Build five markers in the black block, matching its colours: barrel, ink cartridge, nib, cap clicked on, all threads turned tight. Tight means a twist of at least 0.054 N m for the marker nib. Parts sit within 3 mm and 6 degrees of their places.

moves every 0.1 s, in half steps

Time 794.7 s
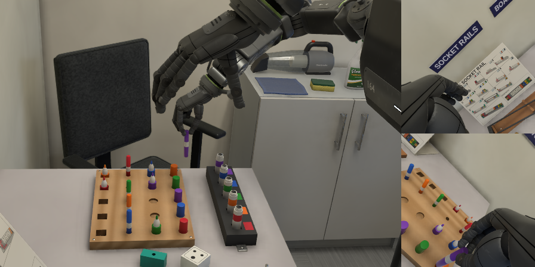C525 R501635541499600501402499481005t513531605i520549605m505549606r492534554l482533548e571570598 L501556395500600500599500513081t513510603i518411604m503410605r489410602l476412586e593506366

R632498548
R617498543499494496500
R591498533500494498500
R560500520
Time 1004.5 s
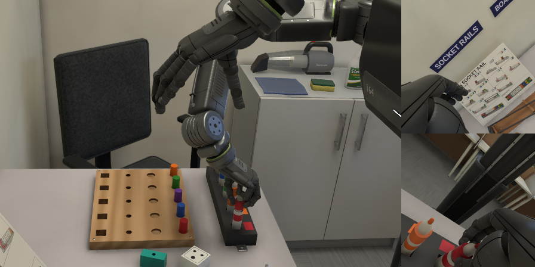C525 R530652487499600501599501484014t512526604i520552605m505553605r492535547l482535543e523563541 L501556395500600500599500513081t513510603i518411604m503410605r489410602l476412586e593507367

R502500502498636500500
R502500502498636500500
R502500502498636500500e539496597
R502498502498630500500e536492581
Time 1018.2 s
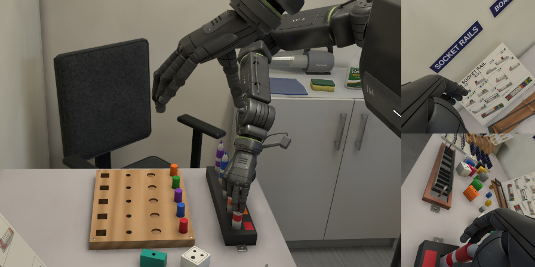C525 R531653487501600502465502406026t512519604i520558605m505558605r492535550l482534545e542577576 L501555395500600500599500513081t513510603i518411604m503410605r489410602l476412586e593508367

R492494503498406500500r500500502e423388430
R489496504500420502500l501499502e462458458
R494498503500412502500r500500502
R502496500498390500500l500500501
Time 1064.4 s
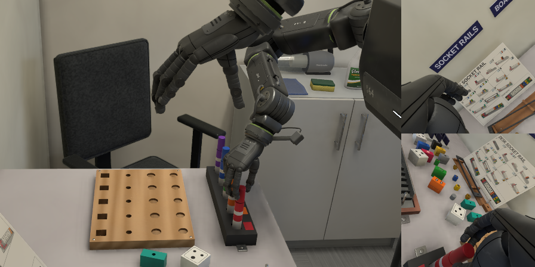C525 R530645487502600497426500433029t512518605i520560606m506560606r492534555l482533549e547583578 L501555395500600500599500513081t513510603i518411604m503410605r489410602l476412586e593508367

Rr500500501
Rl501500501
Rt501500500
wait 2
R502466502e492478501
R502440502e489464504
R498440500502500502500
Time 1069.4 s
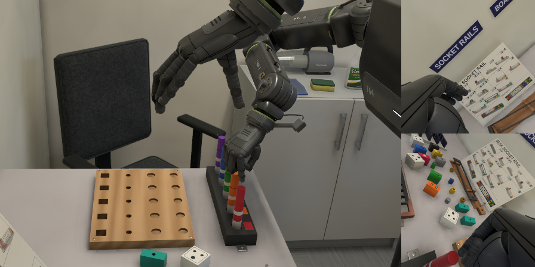C525 R529636487500600500426500433000t517537568i515539604m505536563r492534556l481533550e544579577 L501555395500600500599500513081t513510603i518411604m503410605r489410602l476412586e593508367

R499500531
R494500560e539470550
R492502583e556460565
R491504587
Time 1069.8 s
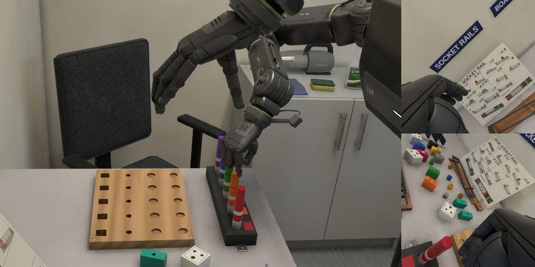C525 R528636492500600500426500433000t517537568i515540604m505536563r492534556l481533550e550575584 L501556395500600500599500513081t513510603i518411604m503410605r489410602l476412586e593508367

R494510562
R498518533
R500524510
R500528500
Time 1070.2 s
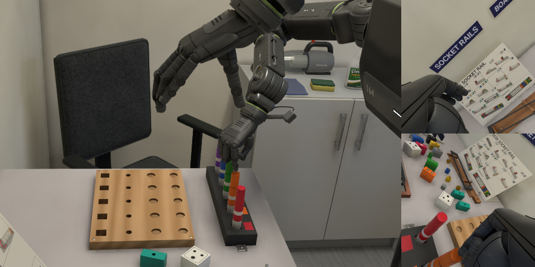C525 R527639502500600500426500433000t517537568i515540604m505536563r492534556l481533550e556573590 L501555395500600500599500513081t513510603i518411604m503410605r489410602l476412586e593508367

R502526498
R504526501
R503524504i499507503
R503520506i498509504
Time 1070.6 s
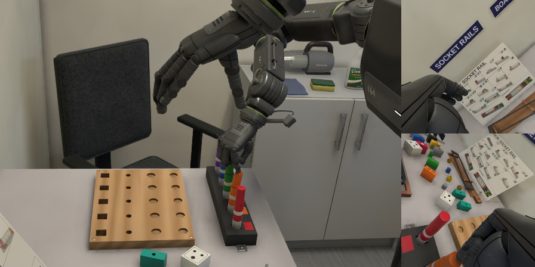C525 R527641502500600500426499433000t517537568i516531600m505536563r492534556l481533550e555574589 L501555395500600500599500513081t513510603i518411604m503410605r489410602l476412586e593508367

R501506506
R501492506
R501478506i498511504
R503472504i498510503
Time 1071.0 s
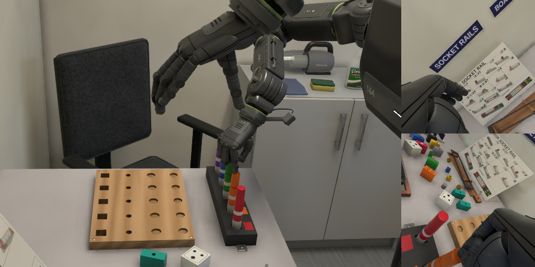C525 R527639502500600500426500433000t517537568i515539604m505536563r492534556l481533550e556573590 L501556395500600500599500513081t513510603i518411604m503410605r489410602l476412586e593508367

R504474499
R504484499i500502501
Ri500501500
Ri500499500
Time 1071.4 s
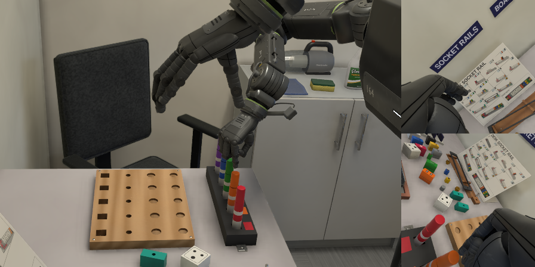C525 R527636502500600500426500433000t517537568i514541605m505536563r492534556l481533550e556572590 L501555395500600500599500513081t513510603i518411604m503410605r489410602l476412586e593508367

hold
hold
R499500531
R496502560
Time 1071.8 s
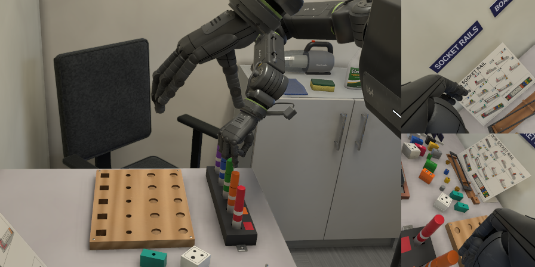C525 R527636502500600500426500433000t517537568i514540605m505536563r492534556l481533550e557572591 L501555395500600500599500513081t513510603i518411604m503410605r489410602l476412586e593508367

R492502585
R492504585
R494510562
R497518531
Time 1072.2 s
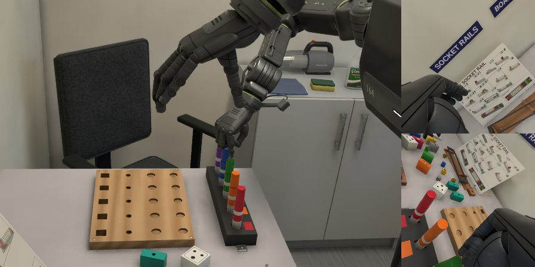C525 R525637517500600500426500433000t517537568i514540605m505536563r492534556l481533550e568566598 L501555395500600500599500513081t513510603i518411604m503410605r489410602l476412586e593508367

R499524508
R500526500
R502526500
R504526501
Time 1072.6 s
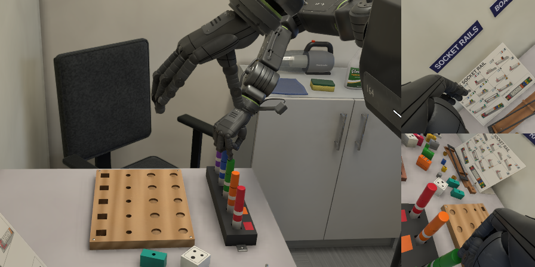C525 R525640517500600500426500433000t517537568i515537604m505536563r492534556l481533550e568567598 L501555395500600500599500513081t513510603i518411604m503410605r489410602l476412586e593508367

R505526503
R503522506
R503508506
R503492508i498509503
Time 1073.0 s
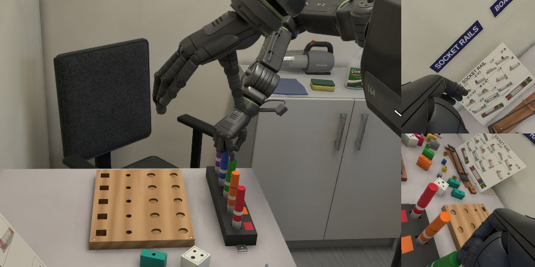C525 R525640517500600500426500433000t517537568i516533602m505536563r492534556l481533550e567567598 L501556395500600500599500513081t513510603i518411604m503410605r489410602l476412586e593508367

R503480506i498510504
R503470504i498511504
R504474499i499503501
R504484499i500498499
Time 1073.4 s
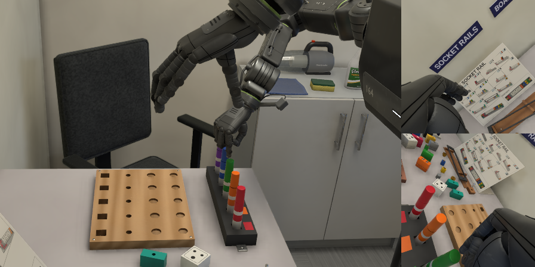C525 R525637518500600500426500433000t517537568i514544606m505536563r492534556l481533550e569566598 L501555395500600500599500513081t513510603i518411604m503410605r489410602l476412586e593508367

hold
Ri500499500
hold
hold
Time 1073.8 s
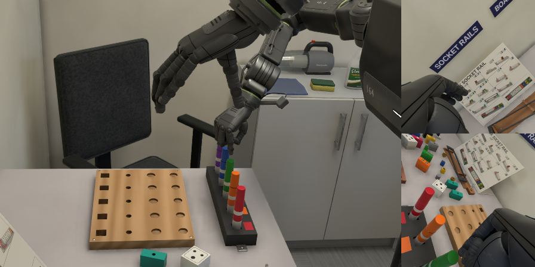C525 R525636518500600500426500433000t517537568i514540605m505536563r492534556l481533550e569566599 L501555395500600500599500513081t513510603i518411604m503410605r489410602l476412586e593508367

hold
hold
R499500529
R494502560
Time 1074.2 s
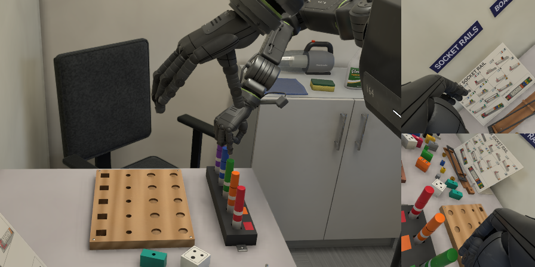C525 R525636520500600500426500433000t517537568i514541605m505536563r492534556l481533550e570565599 L501555395500600500599500513081t513510603i518411604m503410605r489410602l476412586e593508367

R492502585
R493504587
R494510562
R497518531
